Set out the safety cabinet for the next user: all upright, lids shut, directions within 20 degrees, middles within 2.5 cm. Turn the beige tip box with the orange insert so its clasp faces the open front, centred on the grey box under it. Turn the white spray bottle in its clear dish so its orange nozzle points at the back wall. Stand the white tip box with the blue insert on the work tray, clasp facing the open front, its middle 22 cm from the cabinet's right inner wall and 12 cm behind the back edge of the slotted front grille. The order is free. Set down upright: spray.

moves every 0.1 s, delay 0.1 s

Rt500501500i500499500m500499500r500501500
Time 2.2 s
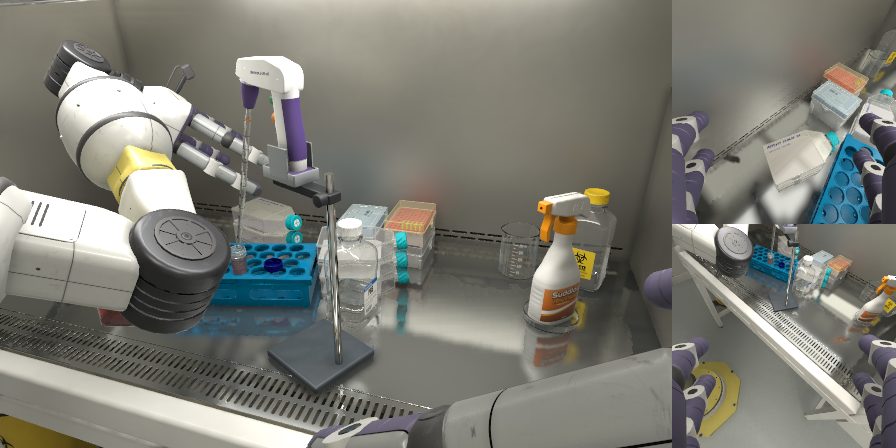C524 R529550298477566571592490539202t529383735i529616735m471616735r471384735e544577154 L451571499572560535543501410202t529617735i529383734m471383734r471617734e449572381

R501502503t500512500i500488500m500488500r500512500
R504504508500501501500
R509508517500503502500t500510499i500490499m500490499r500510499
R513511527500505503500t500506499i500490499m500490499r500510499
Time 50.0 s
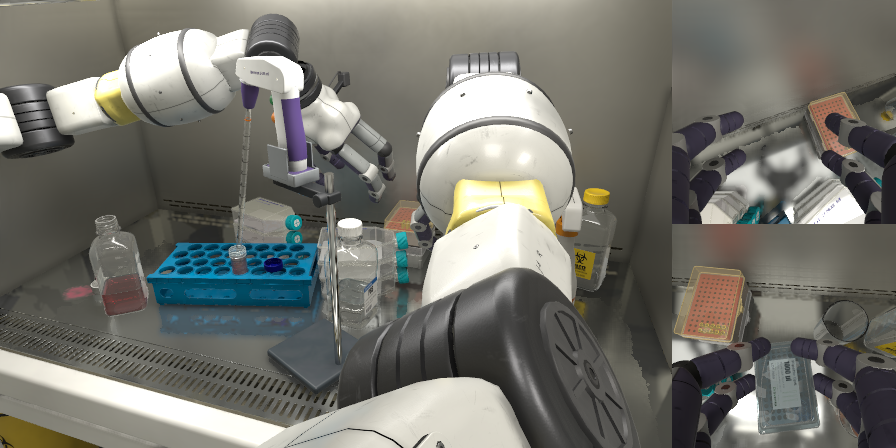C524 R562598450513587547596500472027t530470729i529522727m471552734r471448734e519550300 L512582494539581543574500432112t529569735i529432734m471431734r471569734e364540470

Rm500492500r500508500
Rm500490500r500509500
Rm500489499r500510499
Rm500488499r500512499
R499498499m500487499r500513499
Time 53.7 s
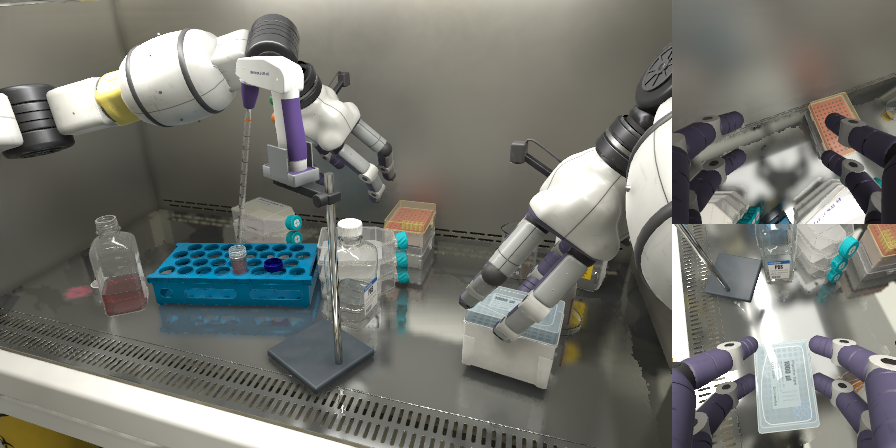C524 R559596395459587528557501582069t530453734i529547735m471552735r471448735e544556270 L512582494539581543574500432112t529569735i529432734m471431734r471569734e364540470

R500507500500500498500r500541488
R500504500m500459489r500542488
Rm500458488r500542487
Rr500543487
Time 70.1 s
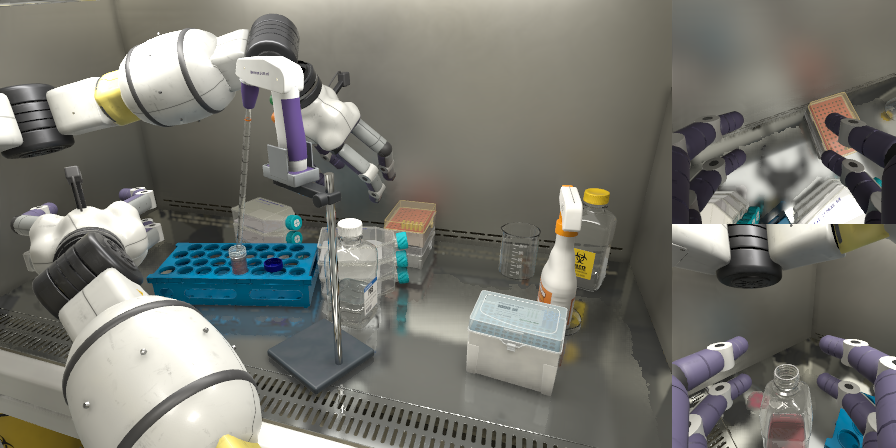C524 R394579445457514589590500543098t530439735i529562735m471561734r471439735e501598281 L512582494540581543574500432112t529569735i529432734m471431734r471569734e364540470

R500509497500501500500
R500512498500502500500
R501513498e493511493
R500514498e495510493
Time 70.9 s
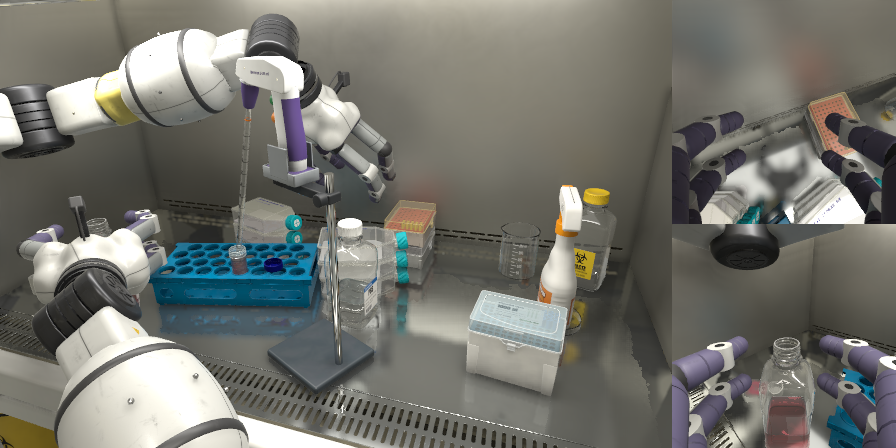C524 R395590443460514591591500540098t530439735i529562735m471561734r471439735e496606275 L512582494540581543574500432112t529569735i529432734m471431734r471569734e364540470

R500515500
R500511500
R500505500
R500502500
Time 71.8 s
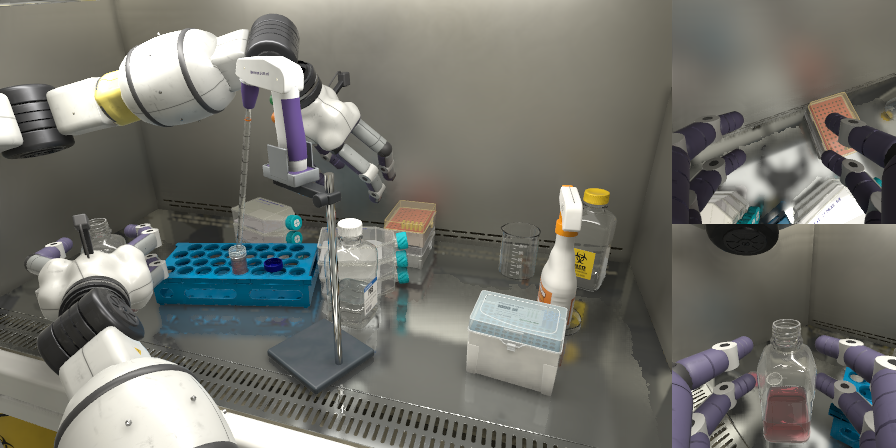C524 R395596443461514591592500540080t530448735i529553735m471553735r471447735e494610272 L512582494539581543574500432112t529569735i529432734m471431734r471569734e364540470

Rt500501499i500497499m500496499r500504499
Rt500506498i500490497m500490497r500510497
Rt500516496i500479495m500478495r500522495
Ri500482497m500479496
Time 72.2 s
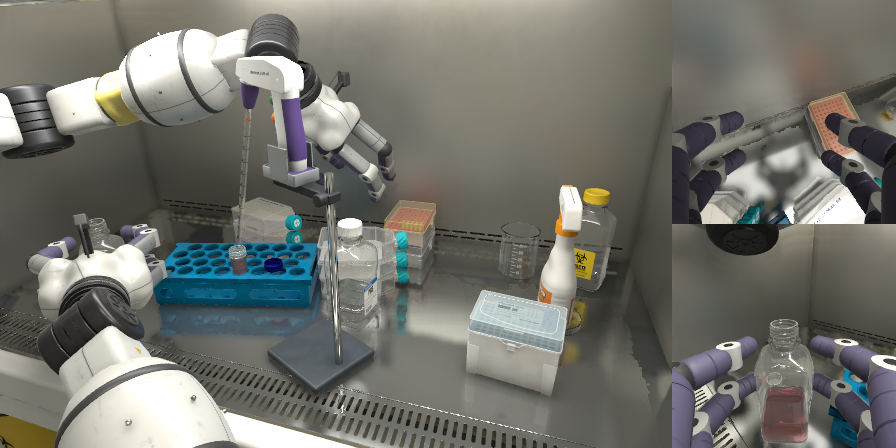C524 R395596443461514591592500540068t530453734i529546733m471549734r471452734e494610272 L512582494539581543574500432112t529569735i529432734m471431734r471569734e364540470

Rt500508499
Rt500500501i500496500m500483497r500517497
R500500500t500499501i500498500m500485497r500515497
R500498500t500497501i500501500m500488498r500513498
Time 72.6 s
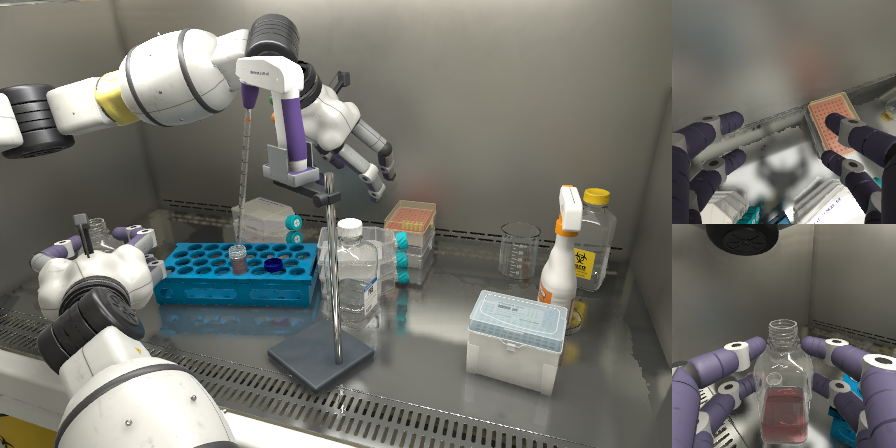C524 R395596443461514591592500540046t530464732i529535732m471547734r471453734e494610272 L512582494539581543574500432112t529569735i529432734m471431734r471569734e364540470

R500496500t500496500i500503500m500491498r500511498
R500493500t500496501i500504501m500492499r500509499
R500492500
R500494500t500503499i500496499m500486497r500515497
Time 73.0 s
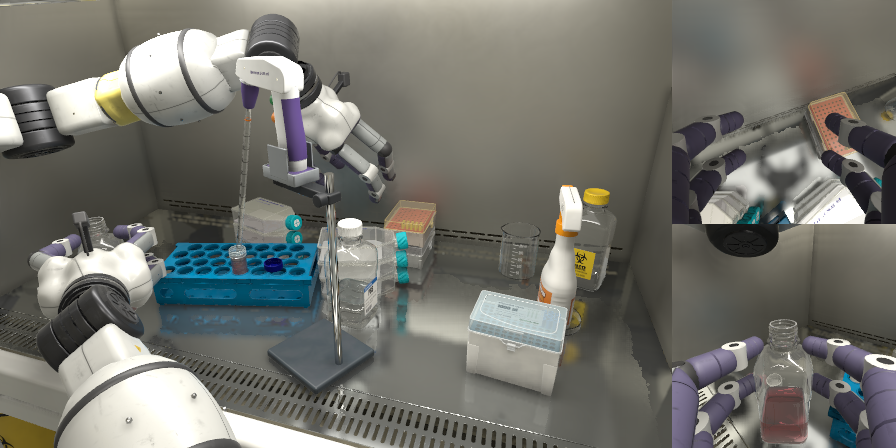C524 R395595443461514591592500540053t530460733i529538732m471547734r471452734e494609273 L512582494539581543574500432112t529569735i529432734m471431734r471569734e364540470

Rt500507498i500490497m500481495r500519495
R500498500i500492498m500482496
Rt500502500i500496499m500484497r500517496e500499501
Rt500499501i500499500m500486498r500515497
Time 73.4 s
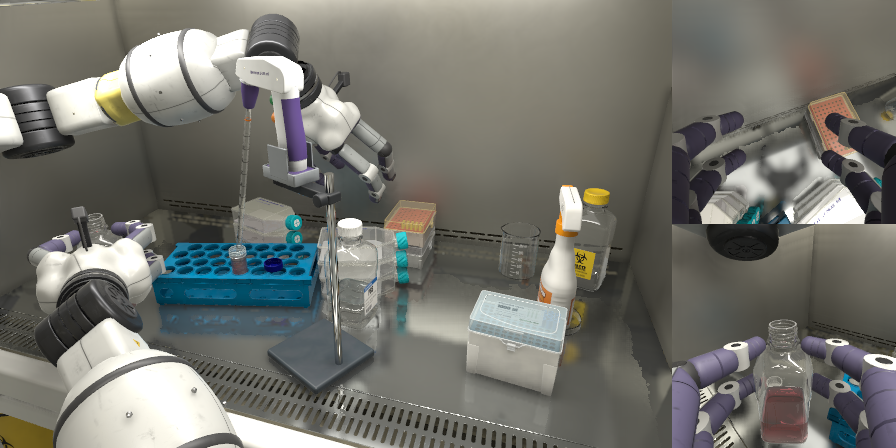C524 R395593443461514591592500540046t530464732i529535732m471547734r471453734e494609273 L512582494539581543574500432112t529569735i529432734m471431734r471569734e364540470

Rt500497501i500501501m500489498r500512498
Rt500495501i500504501m500491499r500509499
R501500499500501500500t500495501i500505501m500493499r500507499
R501500497500503500500t500496502i500507502m500495500r500505500
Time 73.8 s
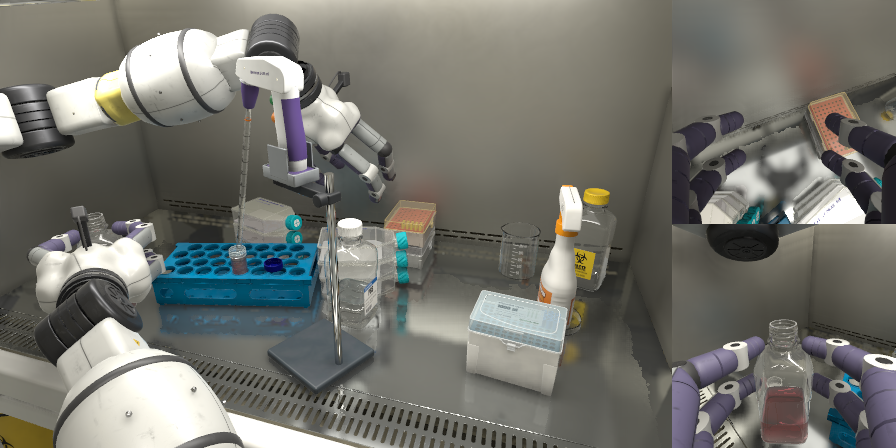C524 R395593443461514591592500540051t530461733i529537733m471547734r471452734e495608273 L512582494539581543574500432112t529569735i529432734m471431734r471569734e364540470

R502499495500505500500i500505502m500494500r500506500
R502499496500505500500i500502501m500493500r500507500
Rm500492499r500508499
Rm500491499r500509499
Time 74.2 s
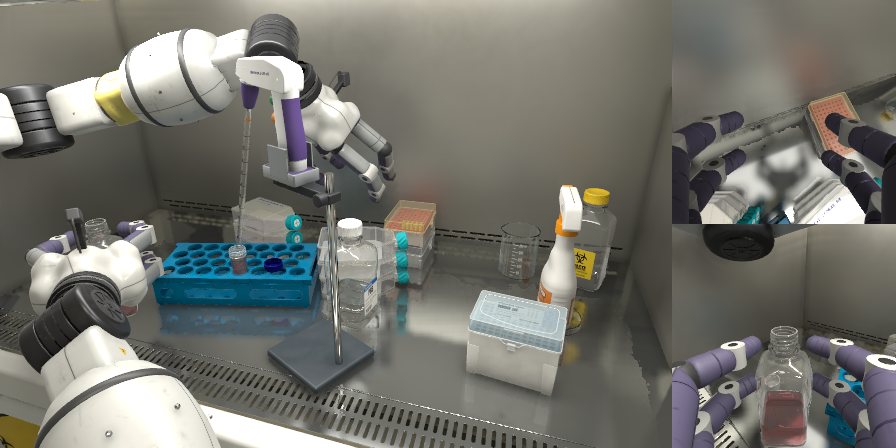C524 R396593442465514593594500535061t530457735i529543734m471548735r471452735e490613270 L512582494540581543574500432112t529569735i529432734m471431734r471569734e364540470

R500500500500500500500t500503500i500496500m500495499r500505499
Rt500504499i500495499m500492498r500508498
Rt500508497i500489497m500485496r500515496
Rt500512496i500483495m500478494r500522494
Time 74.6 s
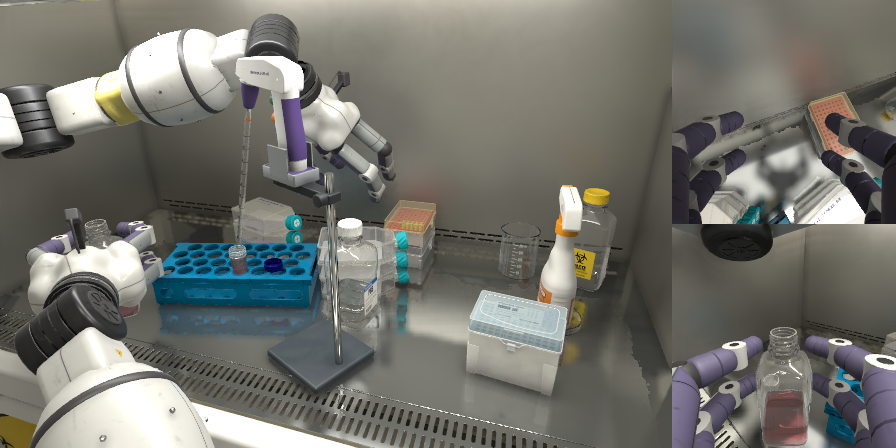C524 R396593442466515593594500534055t530459735i529540734m471548735r471452735e489613270 L512582494540581543574500432112t529569735i529432734m471431734r471569734e364540470

Rt500511497i500485496m500476494r500524494
Rt500506499
Rt500490504i500513504m500493500r500508500
R500500500500501500500t500487505i500516505m500491500r500509500
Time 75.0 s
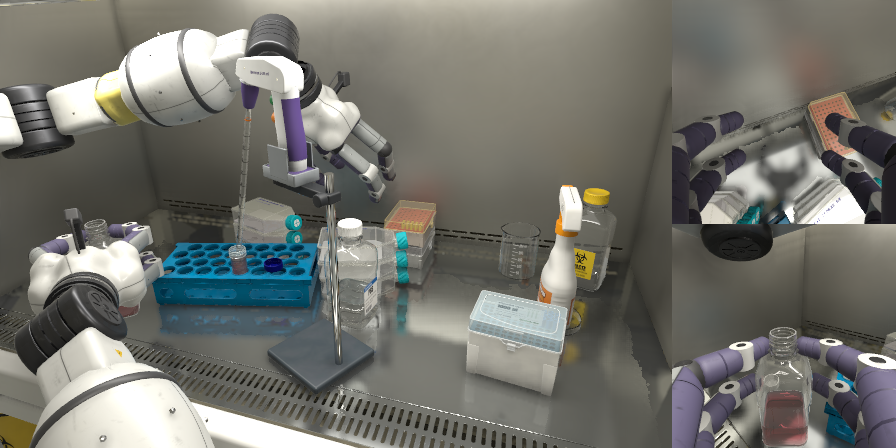C524 R396593442466515593594500534030t530471731i529527731m471547735r471453735e489613270 L512582494539581543574500432112t529569735i529432734m471431734r471569734e364540470

R499500500500503500500t500490503i500515504m500489499r500511499
R498500499500505500500t500498500i500504501m500487498r500513498
R498500499500507500500i500499499m500486497r500514497
R498500500500508500500i500497499m500484497r500515497
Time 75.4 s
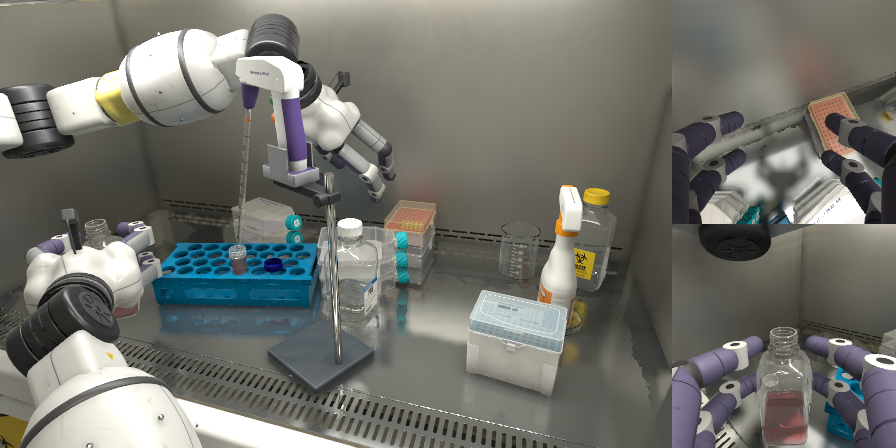C524 R396593442469515594595500531058t530459735i529543735m471548736r471453736e484616269 L512582494540581543574500432112t529569735i529432734m471431734r471569734e364540470

R498500500500509500500m500483497r500517497
R498500499500509500500i500499500m500481496r500518496
R498500499501509500500m500480496r500519496
R499500500501508500500m500479495r500521495
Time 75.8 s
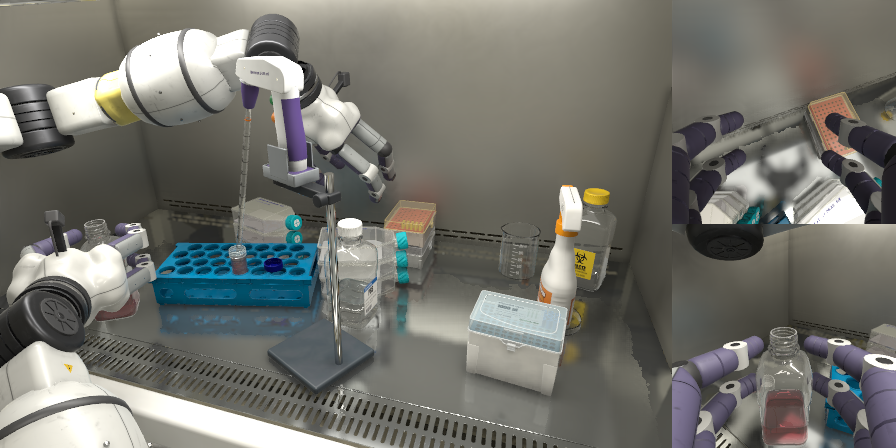C524 R396593442480515597598500520054t530460735i529540734m471547736r471453736e470623266 L512582494540581543573500432112t529569735i529432734m471431734r471569734e364540470

R499499500500506500500m500478495r500522495e479506497
Rm500476495r500523494
Rm500475494r500525494
R500500500m500474493r500526493
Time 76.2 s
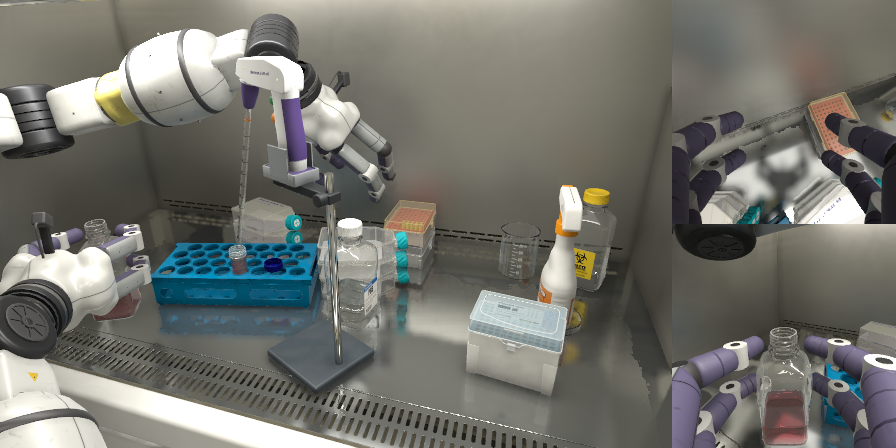C524 R396593442488515598599500513054t530460735i529540734m471547736r471453736e461625265 L512582494540581543574500432112t529569735i529432734m471431734r471569734e364540470

Rm500472493r500527493
Rt500494500i500506500m500477493r500522493
Rt500482500i500518500m500490495r500509495
Rt500482500i500519500m500494495r500505495
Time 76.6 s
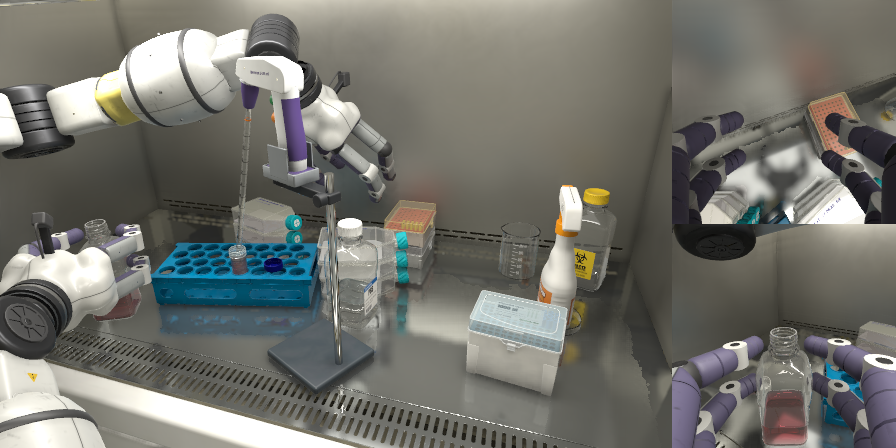C524 R396593442488515598599500512057t530458735i529541734m471547736r471453736e461625265 L512582494539581543574500432112t529569735i529432734m471431734r471569734e364540470

Rm500497496r500503496
Ri500505500m500499498r500501498
Rm500501499r500499499
Rm500503501r500497501
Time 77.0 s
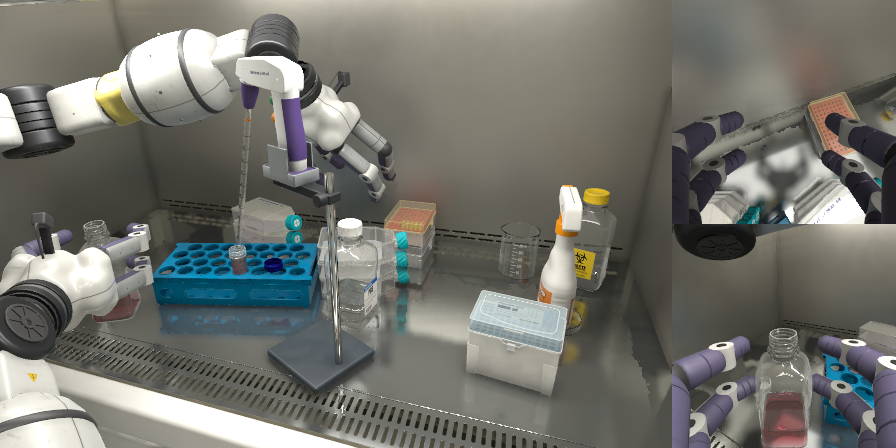C524 R396593442488515598599500512093t530441735i529559734m471548732r471451732e461625265 L512582494539581543574500432112t529569735i529432734m471431734r471569734e364540470

Rm500505501r500496501
Rm500507502r500494502
Rm500508502r500493502
Rr500494501
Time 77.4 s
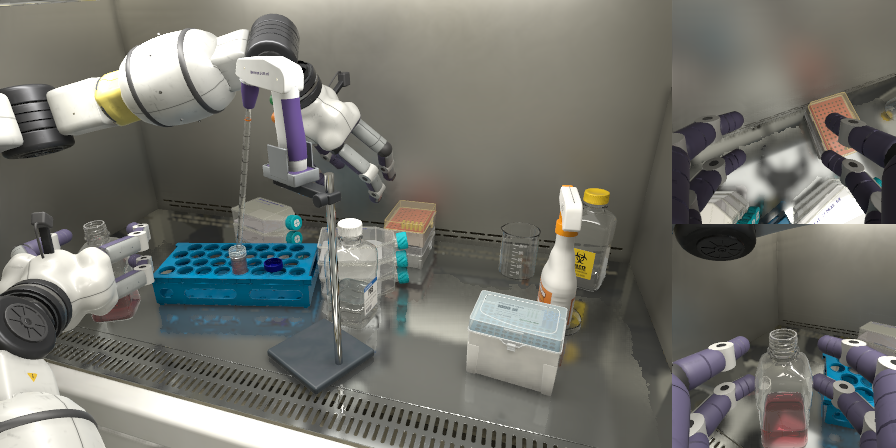C524 R396593442488515598599500512093t530441735i529559734m471553733r471447733e461625265 L512582494539581543574500432112t529569735i529432734m471431734r471569734e364540470

Rm500504501r500496501
Rm500502500
hold
hold
R501498497 Lt500495500i500505500m500505500r500495500
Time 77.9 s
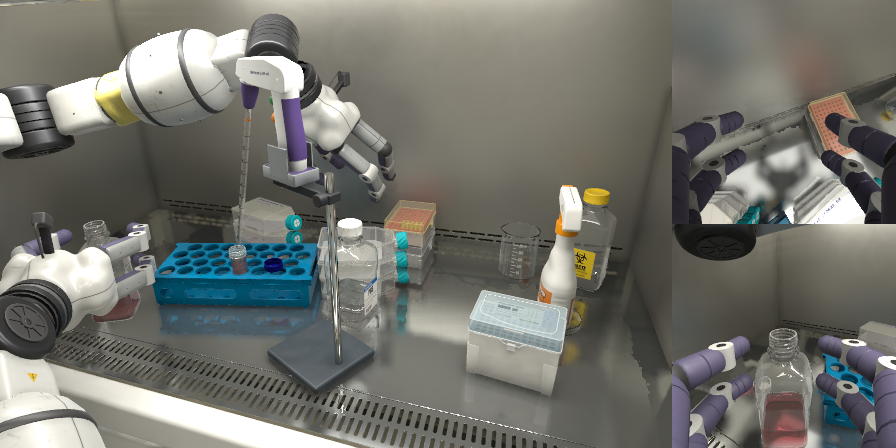C524 R396593442488515598599500512093t530441735i529559734m471560735r471440735e461625265 L512582494539581543574500432112t529569735i529432734m471431734r471569734e364540470

R501496493500499500500
R502493487499498500500 Lt500499500i500501500m500501500r500499500
R503491482499498500500 Lt500494500i500509500m500509500r500491500
R505489476498497500500 Lt500499500i500501500m500501500r500499500
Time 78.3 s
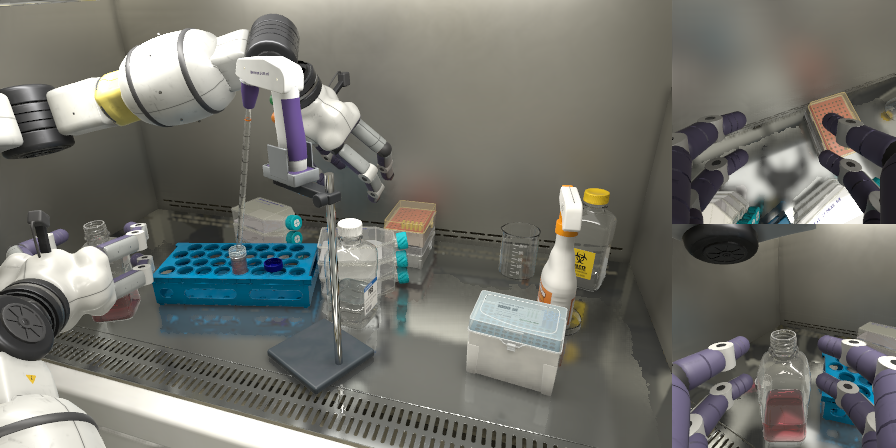C524 R396590436486516598599500514093t530441735i529559734m471560734r471440735e465626262 L512582494540581543574500432102t529564735i529437734m471436734r471564735e364540470

R507487472498495499500e533496493 L501500500t500493499i500509499m500509499r500491499
R511486468497492499500e550490494 L505500499t500501500i500497500m500498500r500502500
R515486463496490499500e562484493 L510501497499500500500
R520487458494488498500e575475492 L519502493498500500500m500496501
